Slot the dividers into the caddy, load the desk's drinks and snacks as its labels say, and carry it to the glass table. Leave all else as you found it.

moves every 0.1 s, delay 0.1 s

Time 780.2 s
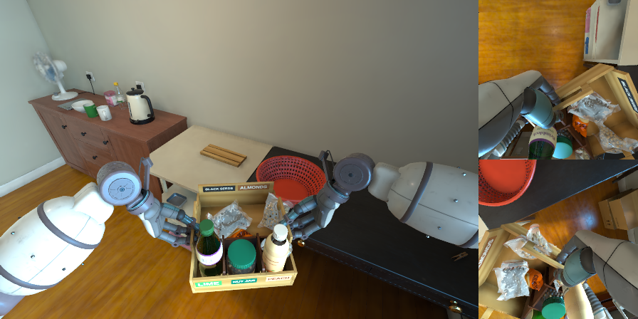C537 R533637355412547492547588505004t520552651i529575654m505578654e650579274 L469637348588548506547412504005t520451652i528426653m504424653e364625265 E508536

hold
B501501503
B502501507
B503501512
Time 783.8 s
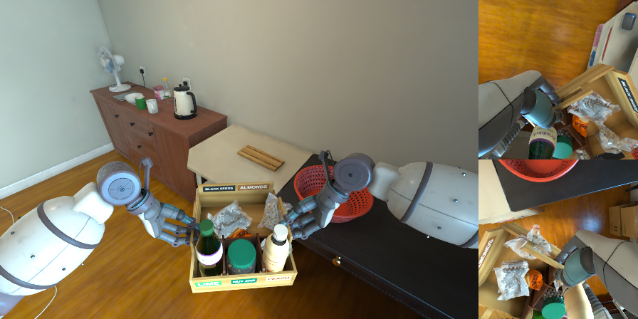C537 R533637355412547492547588505004t520552651i529575654m505578654e650579275 L469637348588548506547412504005t520451652i528426653m504424653e364625265 E508536

B502501510
B502501510
B502501509
B502501509
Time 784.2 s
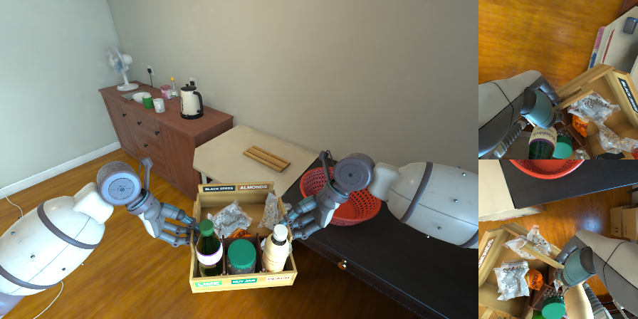C537 R533637355412547492547588505004t520552651i529575654m505578654e650579275 L469637348588548506547412504005t520451652i528426653m504424653e364625265 E508536

B502500509
B502500509
B502501508
B502501508
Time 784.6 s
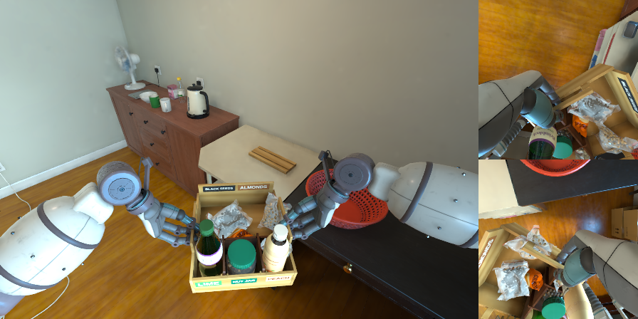C537 R533637355412547492547588505004t520552651i529575654m505578654e649579275 L469637348588548506548412504005t520451652i528426653m504424653e363625265 E508536

B501501507
B501500507
B501500507
B502500507
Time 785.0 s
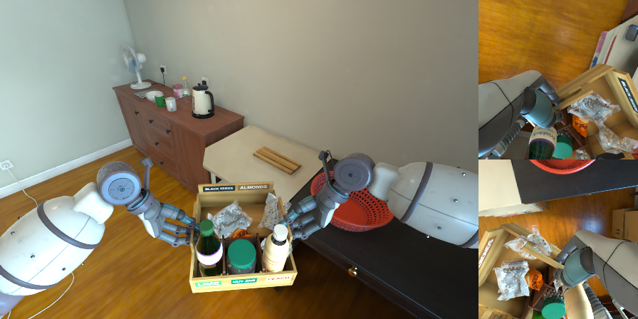C537 R533637355412547492547588505004t520552651i529575654m505578654e650579275 L469637348588548506547412504005t520451652i528426653m504424653e364625265 E508536

B502501506
B501501505
B501501505
B501500505
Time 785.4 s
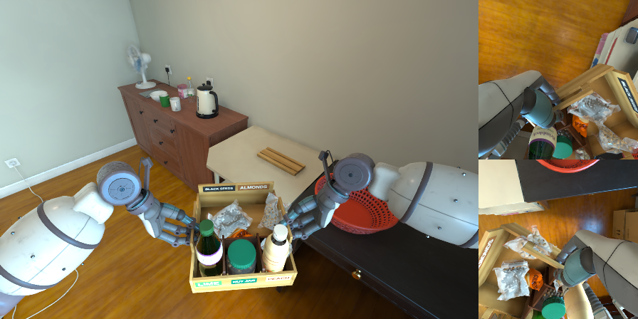C537 R533637355412547492547588505004t520552651i529575654m505578654e650579274 L469637348588548506547412504005t520451652i528426653m504424653e364625264 E508536

B501500504
B500500503
hold
B501500502
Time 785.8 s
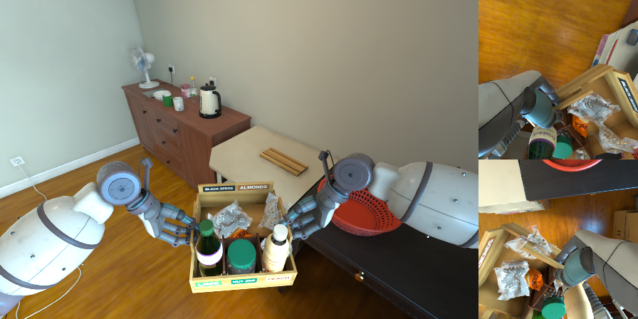C537 R533637355412547492547588505004t520552651i529575654m505578654e650579274 L469637348588548506548412504005t520451652i528426653m504424653e364625265 E508536

hold
hold
B500500501
B501501504
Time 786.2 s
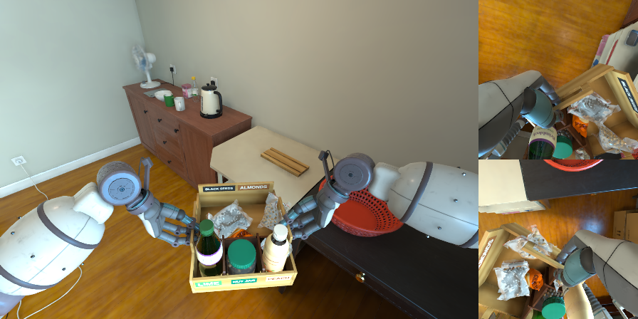C537 R533637355412547492547588505004t520552651i529575654m505578654e650579274 L469637348588548506547412504005t520451652i528426653m504424653e364625265 E508536

B501501508
B502501512
B503501515
B504501516
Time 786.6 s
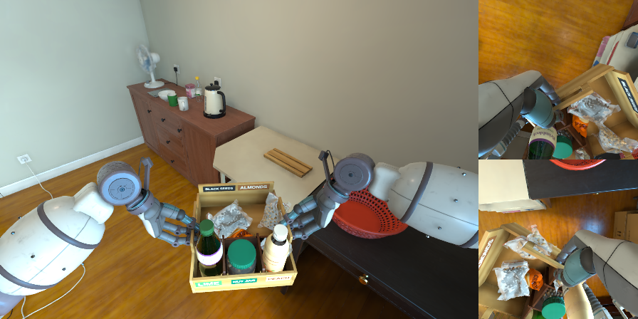C536 R533637355412547492547588505004t520552651i529575654m505578654e649579276 L469637348588548506547412504005t520451652i528426653m504424653e363626265 E508536

B504501516
B503501515
B503501514
B502501511
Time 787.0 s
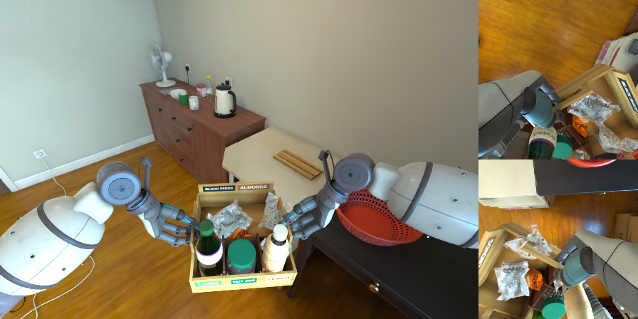C537 R533637355412547492547588505004t520552651i529575654m505578654e649579275 L469637348588548506548412504005t520451652i528426653m504424653e363625264 E508536

B502501508
hold
hold
hold
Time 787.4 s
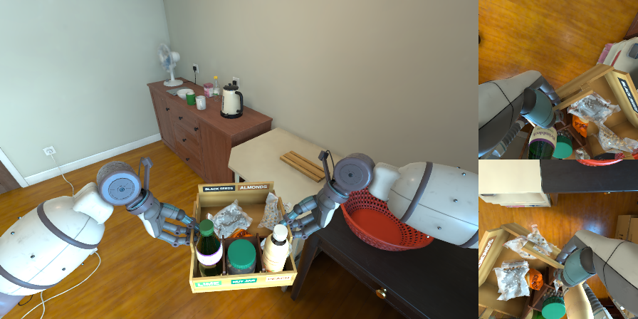C537 R533637355412547492547588505004t520552651i529575654m505578654e650579274 L469637348588548506547412504005t520451652i528426653m504424653e364625265 E508536

B500500501
B500500502
B501500503
B501500504
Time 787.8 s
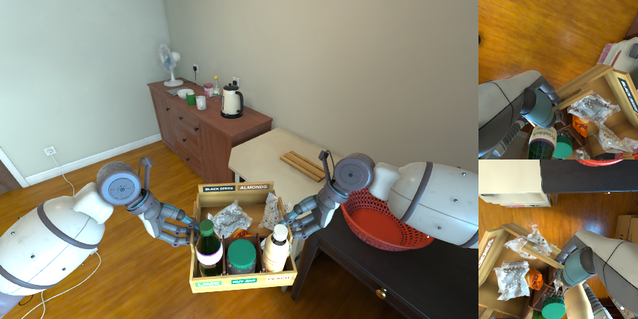C536 R533637355412547492547588505004t520552651i529575654m505578654e650579275 L469637348588548506548412504005t520451652i528426653m504424653e364626265 E508536

B501500504
B501500505
B501501505
B501501506
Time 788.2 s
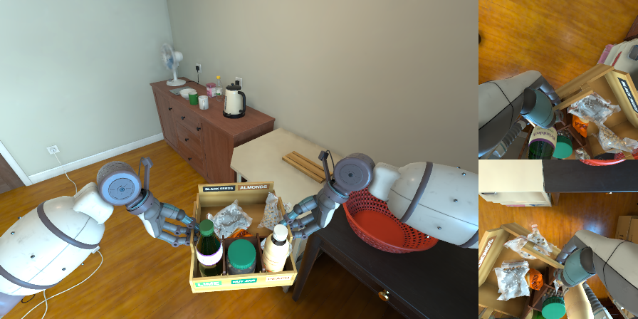C537 R533637355412547492547588505004t520552651i529575654m505578654e649579275 L469637348588548506548412504005t520451652i528426653m504424653e364625265 E508536

B501501506
B501500506
B502500507
B502500507
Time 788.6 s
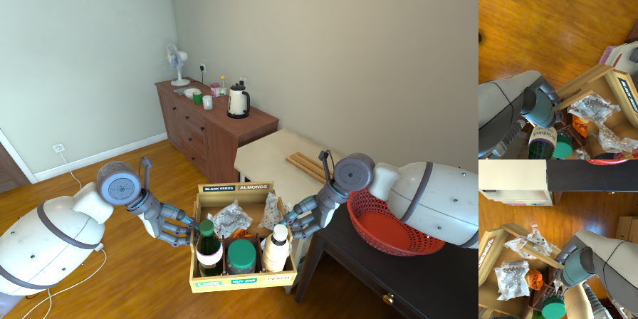C537 R533637355412547492547588505004t520552651i529575654m505578654e650579275 L469637348588548506547412504005t520451652i528426653m504424653e364625265 E508536

B502501508
B502501508
B502501509
B502501509
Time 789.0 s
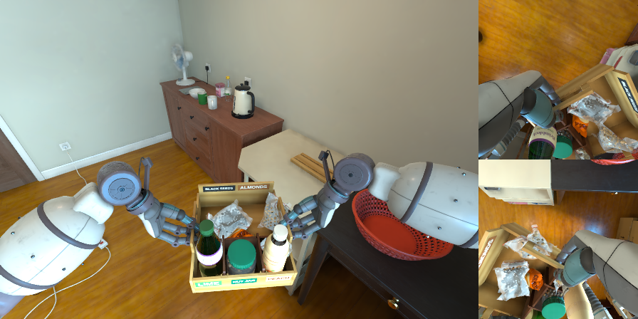C537 R533637355412547492547588505004t520552651i529575654m505578654e650579275 L469637348588548506547412504005t520451652i528426653m504424653e364625265 E508536

B501501509
B502500509
B502500509
B502501509
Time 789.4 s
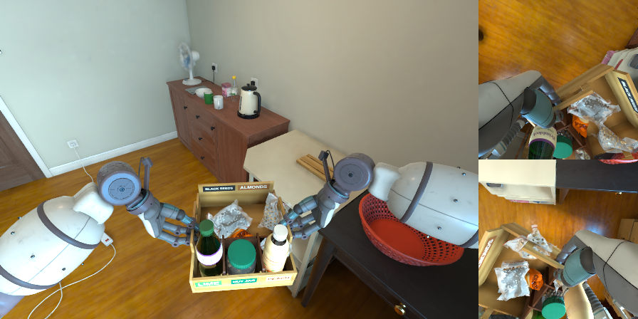C536 R533637355412547492547588505004t520552651i529575654m505578654e650579275 L469637348588548506547412504005t520451652i528426653m504424653e364625265 E508536

B502501509
B502501510
B502501510
B502501510
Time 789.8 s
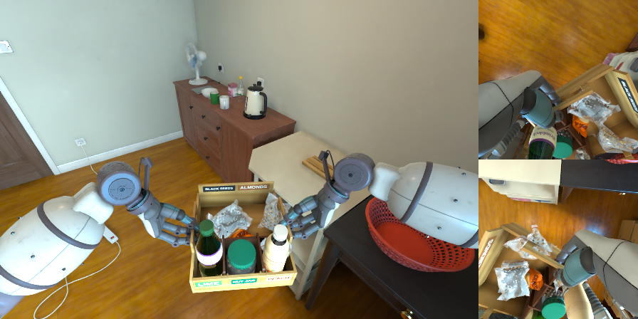C537 R533637355412547492547588505004t520552651i529575654m505578654e650579275 L469637348588548506547412504005t520451652i528426653m504424653e364625264 E508536

B502500509
B502500509
B502501509
B502501509
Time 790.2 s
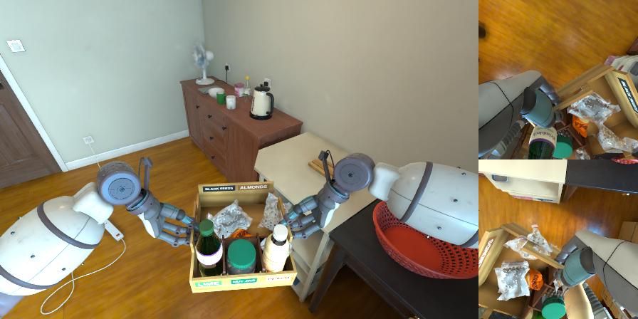C537 R533637355412547492547588505004t520552651i529575654m505578654e649579275 L469637348588548506548412504005t520451652i528426653m504424653e363625265 E508536

B502501508
B502501508
B501501507
B501500507
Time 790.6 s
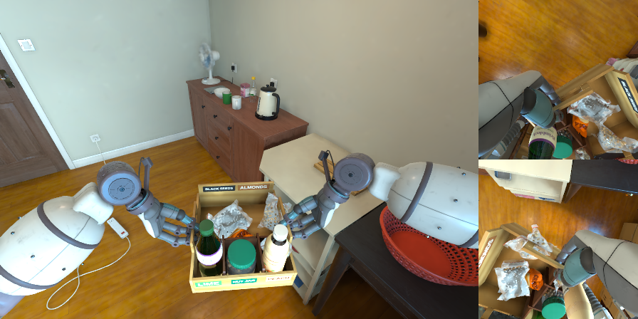C537 R533637355412547492547588505004t520552651i529575654m505578654e650579275 L469637348588548506547412504005t520451652i528426653m504424653e364625265 E508536

B501500507
B502500507
B502501506
B501501505
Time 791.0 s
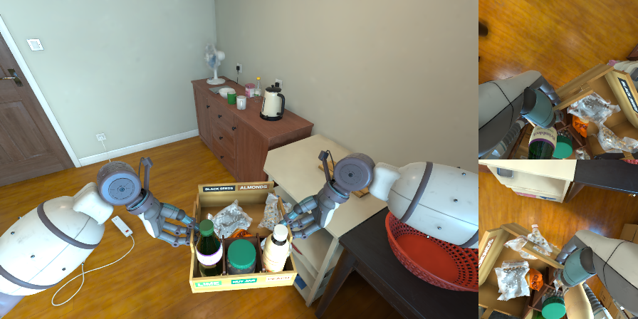C536 R533637355412547492547588505004t520552651i529575654m505578654e650579275 L469637348588548506547412504005t520451652i528426653m504424653e364625265 E508536

B501500504
B501500504
B501500504
B500500503
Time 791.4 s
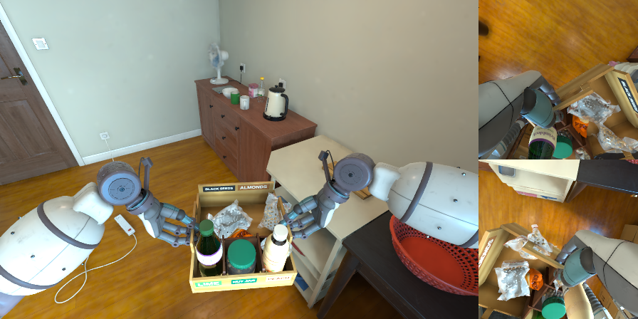C536 R533637355412547492547588505004t520552651i529575654m505578654e650579275 L469637348588548506547412504005t520451652i528426653m504424653e364625265 E508536

B500500502
B501500502
hold
hold
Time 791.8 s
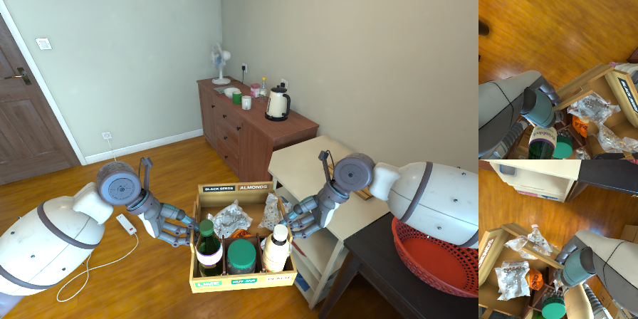C536 R533637355412547492547588505004t520552651i529575654m505578654e650579275 L469637348588548506547412504005t520451652i528426653m504424653e364625265 E508536

B500501502
B501501505
B502501509
B503501512
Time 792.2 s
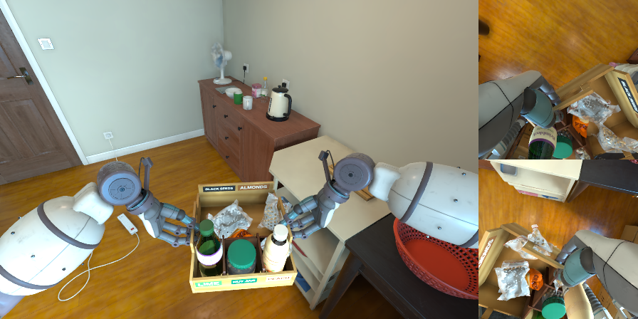C536 R533637355412547492547588505004t520552651i529575654m505578654e649579275 L469637348588548506548412504005t520451652i528426653m504424653e363626265 E508536

B503501515
B503501516
B503501516
B503501515
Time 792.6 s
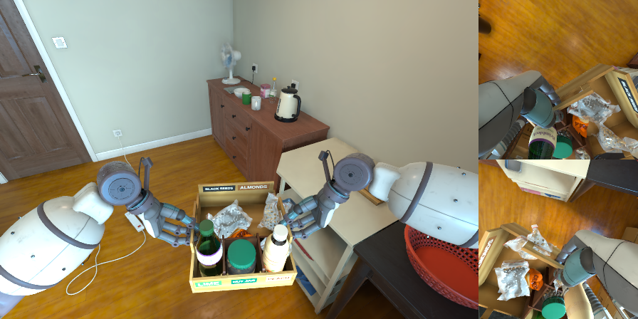C537 R533637355412547492547588505004t520552651i529575654m505578654e649579275 L469637348588548506548412504005t520451652i528426653m504424653e363625264 E508536

B503501513
B502501510
B502501506
hold
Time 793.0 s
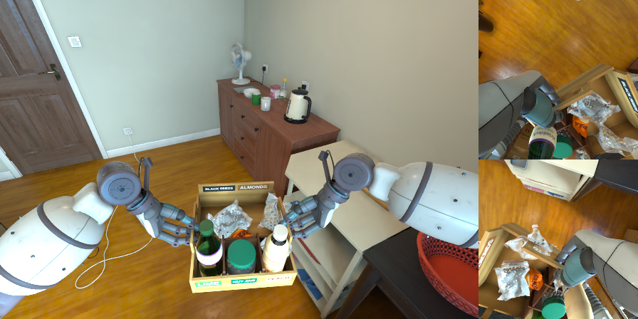C537 R533637355412547492547588505004t520552651i529575654m505578654e650579274 L469637348588548506547412504005t520451652i528426653m504424653e364625265 E508536

B500500501
hold
B500500502
B501500502
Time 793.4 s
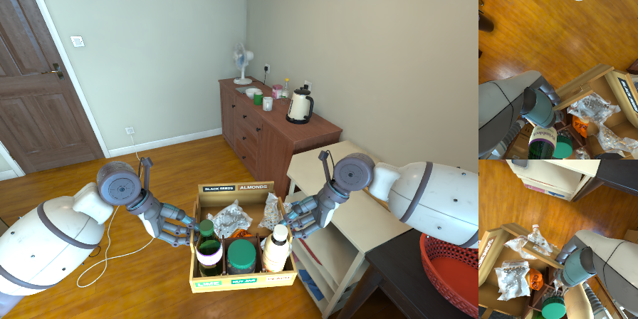C537 R533637355412547492547588505004t520552651i529575654m505578654e650579275 L469637348588548506548412504005t520451652i528426653m504424653e364625265 E508536

B501500503
B501500504
B501500505
B501500505
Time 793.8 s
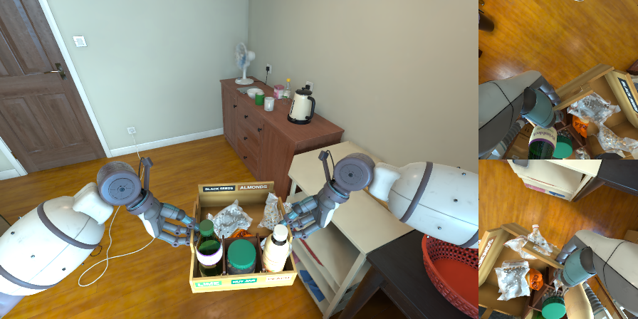C537 R533637355412547492547588505004t520552651i529575654m505578654e650579274 L469637348588548506547412504005t520451652i528426653m504424653e364625265 E508536

B501501505
B501501505
B501501506
B501500507
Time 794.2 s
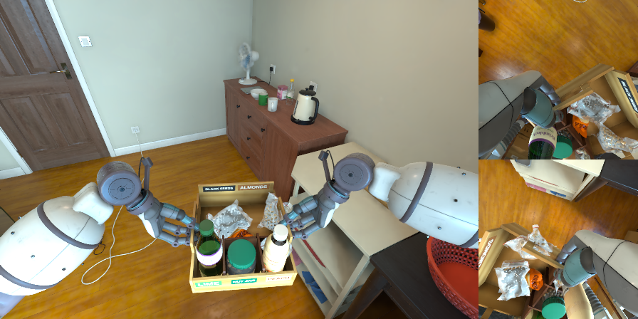C536 R533637355412547492547588505004t520552651i529575654m505578654e650579275 L469637348588548506547412504005t520451652i528426653m504424653e364625265 E508536

B502500507
B502500507
B502501508
B502501509
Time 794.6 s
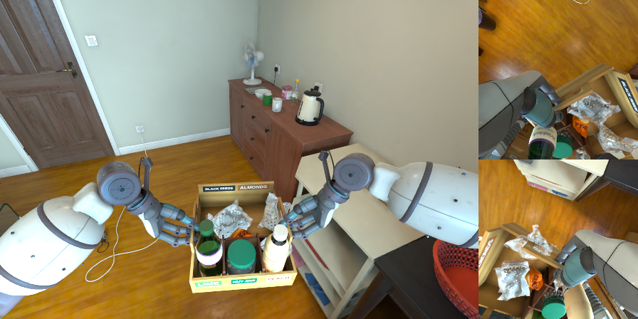C537 R533637355412547492547588505004t520552651i529575654m505578654e649579275 L469637348588548506548412504005t520451652i528426653m504424653e363625265 E508536

B502501509
B502501509
B502501509
B502500509
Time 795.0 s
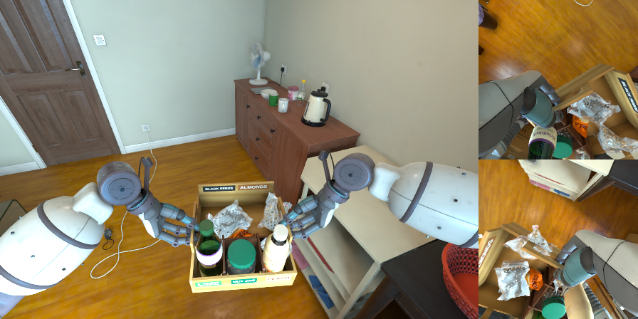C537 R533637355412547492547588505004t520552651i529575654m505578654e650579275 L469637348588548506547412504005t520451652i528426653m504424653e364625265 E508536

B502500509
B502501509
B502501509
B502501509
